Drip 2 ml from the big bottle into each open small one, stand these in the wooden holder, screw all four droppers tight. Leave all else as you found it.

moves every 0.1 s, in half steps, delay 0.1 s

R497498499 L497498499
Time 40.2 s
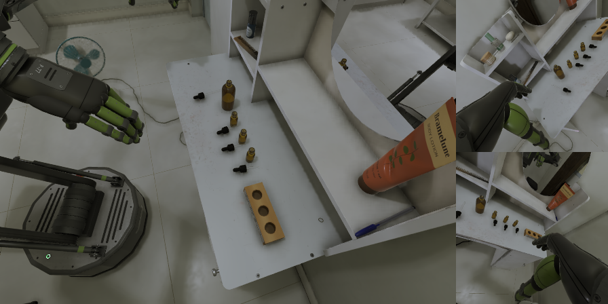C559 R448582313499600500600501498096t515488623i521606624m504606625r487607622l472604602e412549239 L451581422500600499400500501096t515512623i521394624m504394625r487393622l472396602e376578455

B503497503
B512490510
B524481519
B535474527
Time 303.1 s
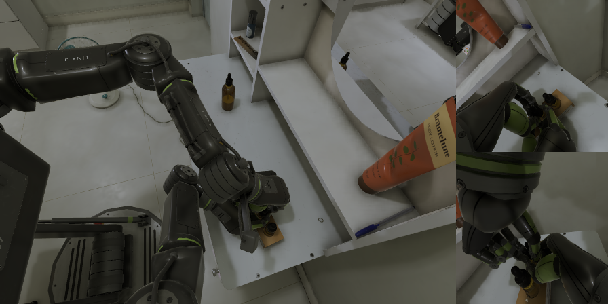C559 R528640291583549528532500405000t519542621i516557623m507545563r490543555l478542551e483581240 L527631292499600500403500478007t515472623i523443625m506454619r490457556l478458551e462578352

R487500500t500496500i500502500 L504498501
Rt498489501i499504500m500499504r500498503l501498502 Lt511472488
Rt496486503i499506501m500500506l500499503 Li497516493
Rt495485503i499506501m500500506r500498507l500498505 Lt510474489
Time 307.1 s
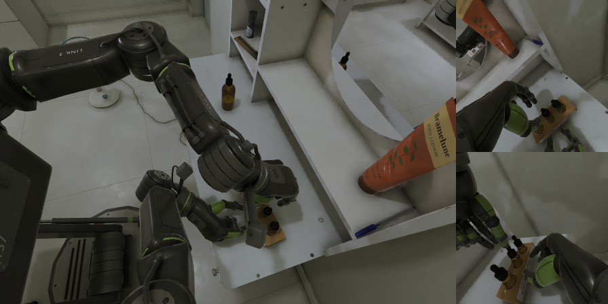C559 R515638288583549528532500405015t515526624i515568625m506543574r491540565l479539560e483578240 L528619293500600500403500477029t515475624i524431625m506431625r490460566l479461559e462571352

hold
hold
hold
hold
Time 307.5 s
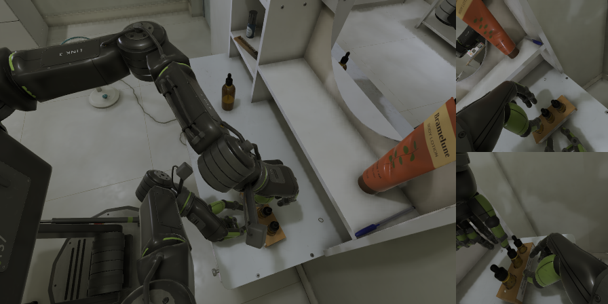C559 R515638288583549528532500405015t515526624i515568625m506543574r491540565l479539560e483578240 L528619293500600500403500477029t515475624i524431625m506431625r490460566l479461559e462571352

hold
hold
hold
hold
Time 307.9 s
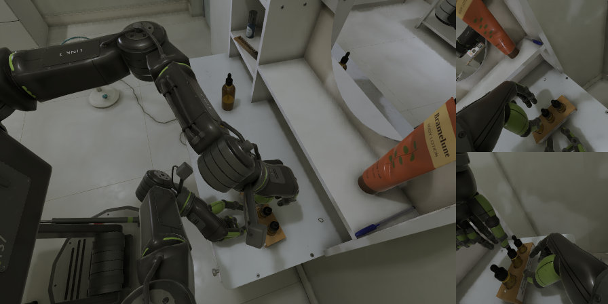C559 R515638288583549528532500405015t515526624i515568625m506543574r491540565l479539560e483578240 L528619293500600500403500477029t515475624i524431625m506431625r490460566l479461559e462571352

hold
hold
hold
hold
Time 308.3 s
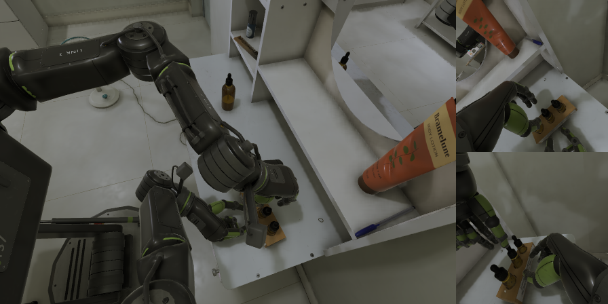C559 R515638288583549528532500405015t515526624i515568625m506543574r491540565l479539560e483578240 L528619293500600500403500477029t515475624i524431625m506431625r490460566l479461559e462571352

hold
hold
hold
hold
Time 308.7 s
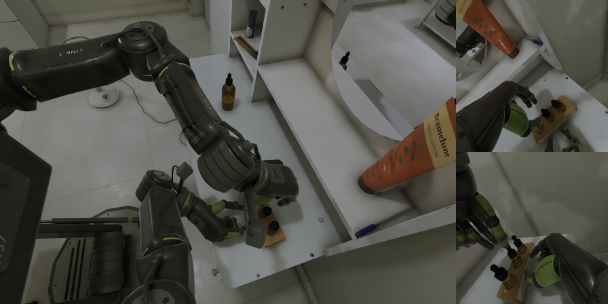C559 R515638288583549528532500405015t515526624i515568625m506543574r491540565l479539560e483578240 L528619293500600500403500477029t515475624i524431625m506431625r490460566l479461559e462571352

hold
hold
hold
hold
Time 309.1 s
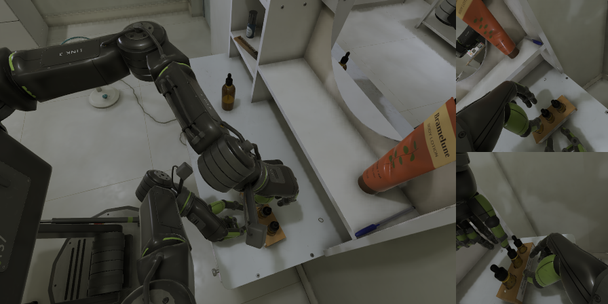C559 R515638288583549528532500405015t515526624i515568625m506543574r491540565l479539560e483578240 L528619293500600500403500477029t515475624i524431625m506431625r490460566l479461559e462571352

hold
hold
hold
hold
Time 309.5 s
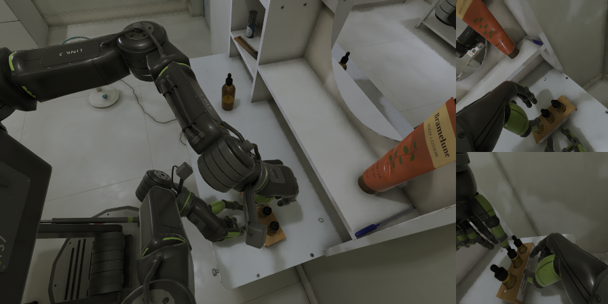C559 R515638288583549528532500405015t515526624i515568625m506543574r491540565l479539560e483578240 L528619293500600500403500477029t515475624i524431625m506431625r490460566l479461559e462571352

hold
hold
hold
hold
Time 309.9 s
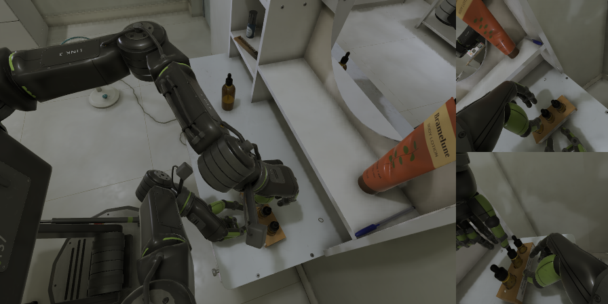C559 R515638288583549528532500405015t515526624i515568625m506543574r491540565l479539560e483578240 L528619293500600500403500477029t515475624i524431625m506431625r490460566l479461559e462571352

hold
hold
hold
hold
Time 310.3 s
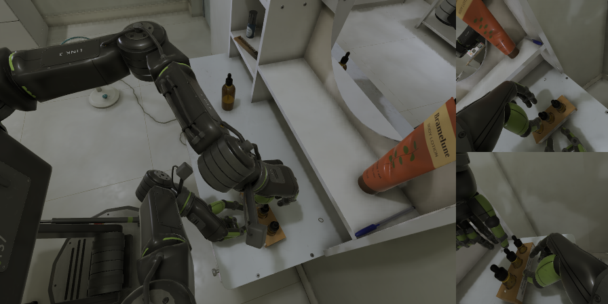C559 R515638288583549528532500405015t515526624i515568625m506543574r491540565l479539560e483578240 L528619293500600500403500477029t515475624i524431625m506431625r490460566l479461559e462571352

hold
hold
hold
hold
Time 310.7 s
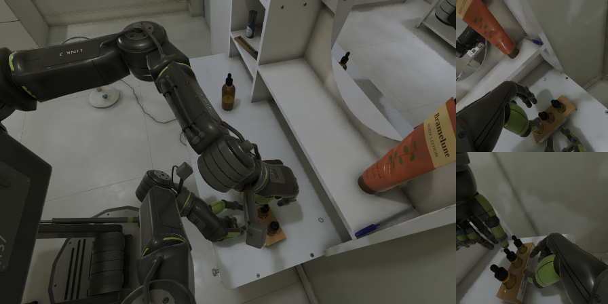C559 R515638288583549528532500405015t515526624i515568625m506543574r491540565l479539560e483578240 L528619293500600500403500477029t515475624i524431625m506431625r490460566l479461559e462571352

hold
hold
hold
hold
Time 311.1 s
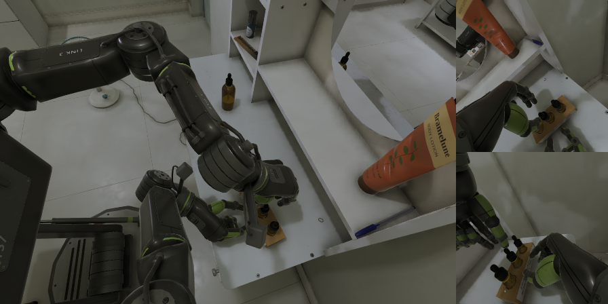C559 R515638288583549528532500405015t515526624i515568625m506543574r491540565l479539560e483578240 L528619293500600500403500477029t515475624i524431625m506431625r490460566l479461559e462571352

hold
hold
hold
hold
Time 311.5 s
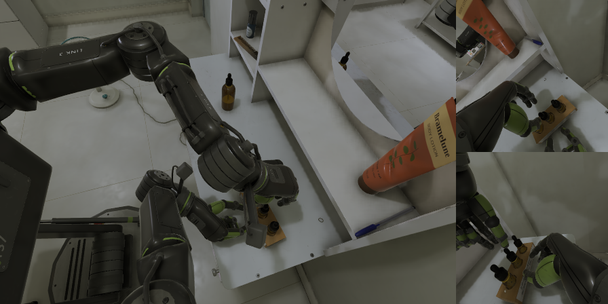C559 R515638288583549528532500405015t515526624i515568625m506543574r491540565l479539560e483578240 L528619293500600500403500477029t515475624i524431625m506431625r490460566l479461559e462571352

hold
hold
hold
hold
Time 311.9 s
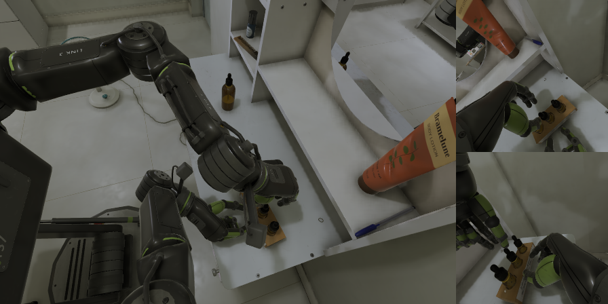C559 R515638288583549528532500405015t515526624i515568625m506543574r491540565l479539560e483578240 L528619293500600500403500477029t515475624i524431625m506431625r490460566l479461559e462571352

hold
hold
hold
hold
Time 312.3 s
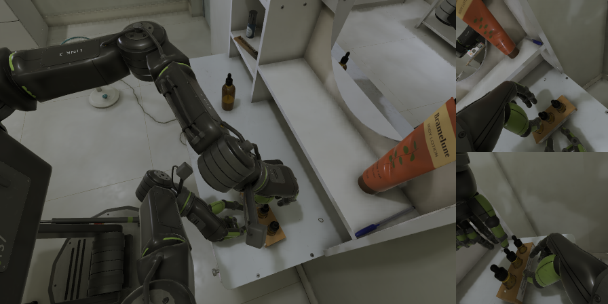C559 R515638288583549528532500405015t515526624i515568625m506543574r491540565l479539560e483578240 L528619293500600500403500477029t515475624i524431625m506431625r490460566l479461559e462571352

hold
hold
hold
hold
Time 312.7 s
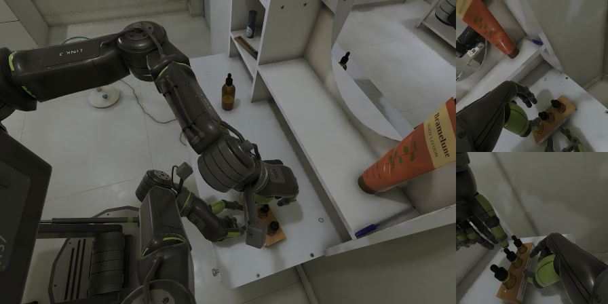C559 R515638288583549528532500405015t515526624i515568625m506543574r491540565l479539560e483578240 L528619293500600500403500477029t515475624i524431625m506431625r490460566l479461559e462571352

hold
hold
hold
hold
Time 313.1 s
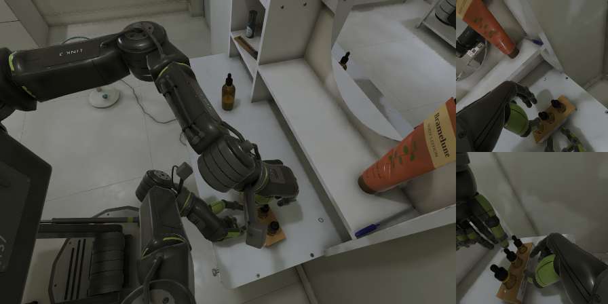C559 R515638288583549528532500405015t515526624i515568625m506543574r491540565l479539560e483578240 L528619293500600500403500477029t515475624i524431625m506431625r490460566l479461559e462571352

hold
hold
hold
hold
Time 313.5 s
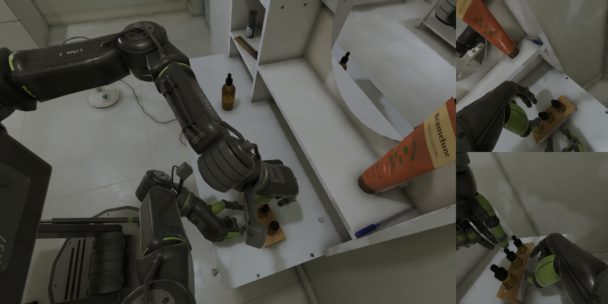C559 R515638288583549528532500405015t515526624i515568625m506543574r491540565l479539560e483578240 L528619293500600500403500477029t515475624i524431625m506431625r490460566l479461559e462571352

hold
hold
hold
hold
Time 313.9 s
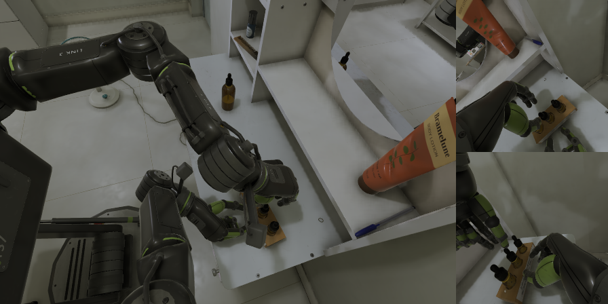C559 R515638288583549528532500405015t515526624i515568625m506543574r491540565l479539560e483578240 L528619293500600500403500477029t515475624i524431625m506431625r490460566l479461559e462571352

R499496503t500499500i500501500 L498496501500498500500
R497496516500494500500 L497496503500488500500
R494496532500488500500e498508507 L492498509500474500500e502502493
R494496538500484500500e499518504 L490498514500458500500e506500481
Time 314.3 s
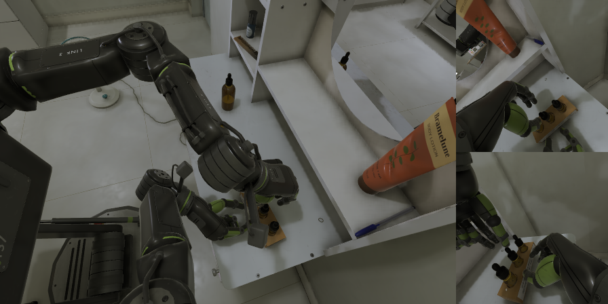C559 R514638290582549531535500406016t515525624i515569625m506543574r491540565l479539560e483578241 L528619293500600500404500471029t515475624i524431625m506431625r490460566l479461559e462571351

R493498536500486500500e499522498 L487498517500446500500e507498472
R494498521500492500500e500516500 L486498520500442500500e509500470
L486496520500440500500e506496468
R498498501 L486498520500440500500
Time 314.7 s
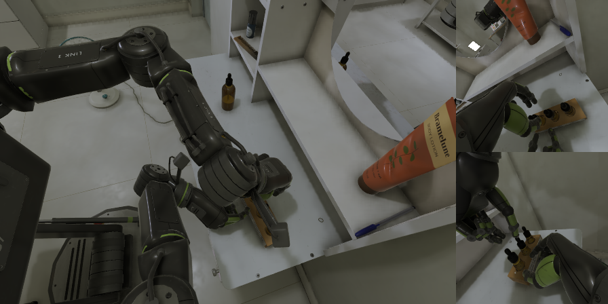C559 R514638296579549537542500409016t515525624i515569625m506543574r491540565l479539560e483581241 L526619297500600500420500440029t515475624i524431625m506431625r490460566l479461559e463571346

L486498520500442500500e506496468
L489496517500454500500e504482473
L491496511502468499500e501478478
L494498506501482502500
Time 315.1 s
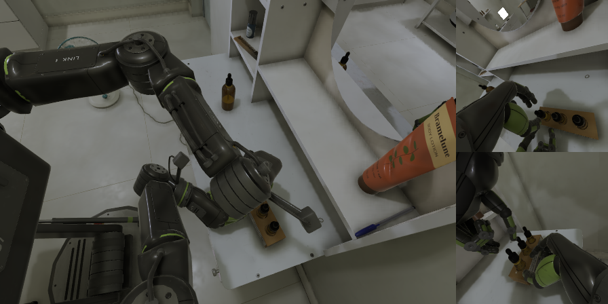C559 R514637297579549537543500410016t515525624i515569625m506543574r491540565l479539560e483581241 L523619301501600499452499412029t515475624i524431625m506431625r490460566l479461559e464569340

hold
L498498501500500500500
hold
hold
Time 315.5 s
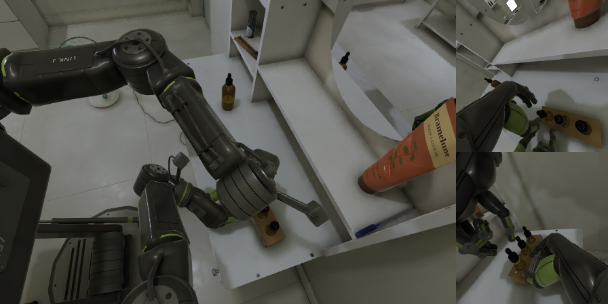C559 R514638297579549537543500410016t515525624i515569625m506543574r491540565l479539560e483581241 L523619302500600499459499409029t515475624i524431625m506431625r490460566l479461559e465568339

hold
L497498499
hold
hold
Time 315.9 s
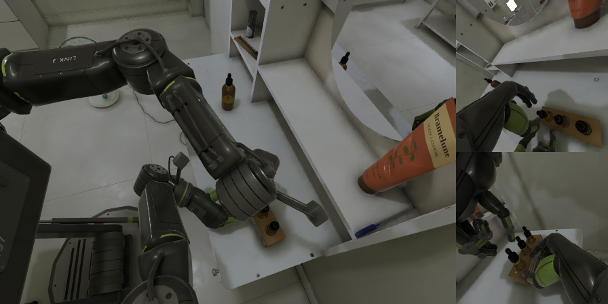C559 R514638297579549537543500410016t515525624i515569625m506543574r491540565l479539560e483581241 L523619302500600499459499409029t515475624i524431625m506431625r490460566l479461559e465568339

hold
hold
hold
hold
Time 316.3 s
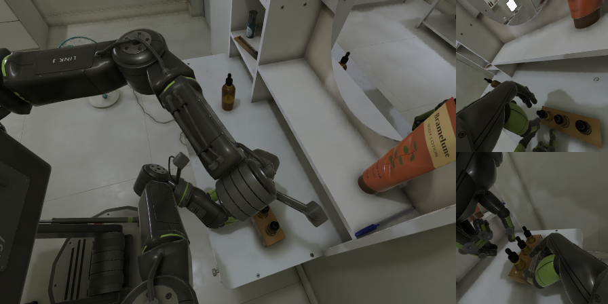C559 R514638297579549537543500410016t515525624i515569625m506543574r491540565l479539560e483581241 L523619302500600499459499409029t515475624i524431625m506431625r490460566l479461559e465568339

hold
hold
hold
hold
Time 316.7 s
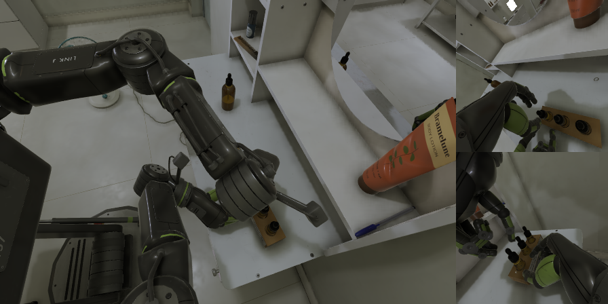C559 R514638297579549537543500410016t515525624i515569625m506543574r491540565l479539560e483581241 L523619302500600499459499409029t515475624i524431625m506431625r490460566l479461559e465568339

hold
hold
hold
hold
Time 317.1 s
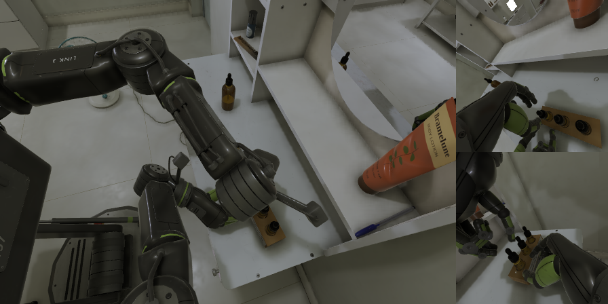C559 R514638297579549537543500410016t515525624i515569625m506543574r491540565l479539560e483581241 L523619302500600499459499409029t515475624i524431625m506431625r490460566l479461559e465568339

hold
hold
hold
hold
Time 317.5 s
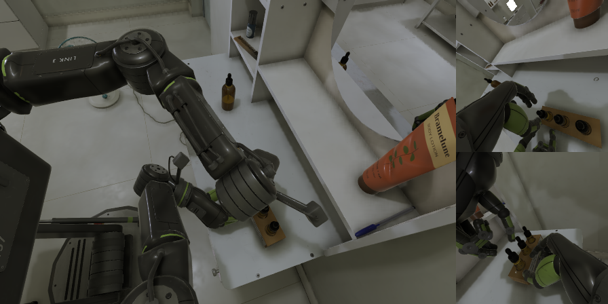C559 R514638297579549537543500410016t515525624i515569625m506543574r491540565l479539560e483581241 L523619302500600499459499409029t515475624i524431625m506431625r490460566l479461559e465568339

hold
hold
hold
hold
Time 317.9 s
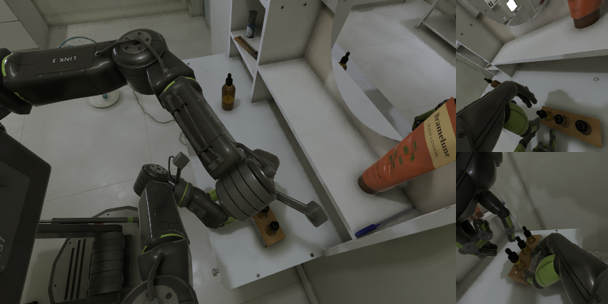C559 R514638297579549537543500410016t515525624i515569625m506543574r491540565l479539560e483581241 L523619302500600499459499409029t515475624i524431625m506431625r490460566l479461559e465568339

R505498503 L498502501
R512500504 L498508501
R520500508 L498514501
R523500511e499512498 L497518499
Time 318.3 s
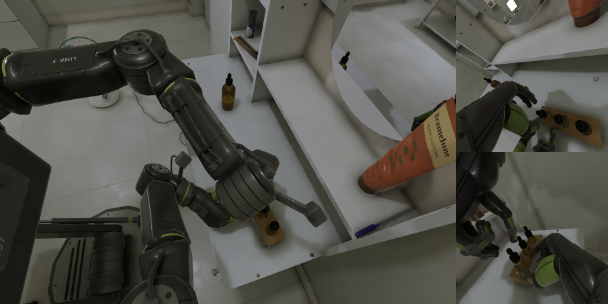C559 R515638297579549537543500409016t515525624i515569625m506543574r491540565l479539560e483581241 L523620302500600499459499409029t515475624i524431625m506431625r490460566l479461559e465568339

R523500513500498500500e499516498 L497522499
R520502510e499516498 L497524499
R513502506e499512498 L496524499
R505502503t500505500i500495500 L497522499
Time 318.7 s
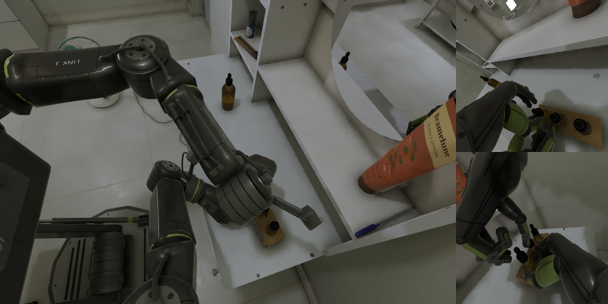C559 R521639300579549537543500410016t515525624i515569625m506543574r491540565l479539560e483584241 L523626302500600499459499409029t515475624i524431625m506431625r490460566l479461559e465572339

L497518499
Ri500495500 L497512499
R499500498t501500500i500498500 L497506499
R499502498t502517495i503481494m500500498r499500499l500501499
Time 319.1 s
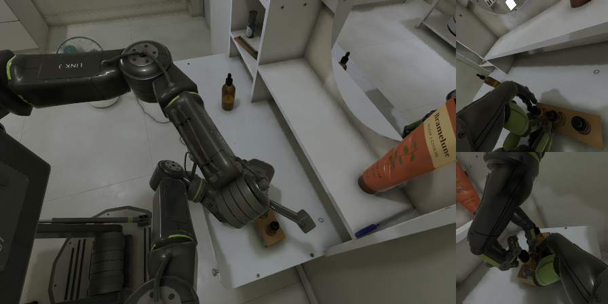C559 R521639300579549538543500410011t515528624i515566626m506543574r491540565l479539560e482585241 L522629302500600499459499409029t515475624i524431625m506431625r490460566l479461559e465573339

R500504500t504535485i507466483m500500497r500500497l501500497
R498504501498500501500t504540480i508462479m500500497r500500497l501501497
Rt504541479i508462478m500500497r500500497
Rt505545475i509459474m500500497r500500497l501500498
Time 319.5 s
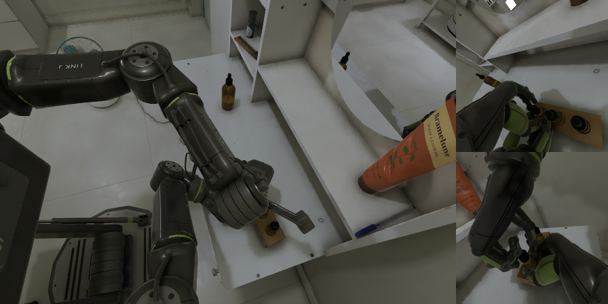C559 R521640300579549537543499410008t516530624i515562625m506544571r490540563l479539557e482585241 L522630302500600499459499409029t515475624i524431625m506431625r490460566l479461559e465574339

Rt505544475m500500497l500500498
Ri509458474m500500497r500500497l500500498
Rt504542476m500500497l500500498
hold
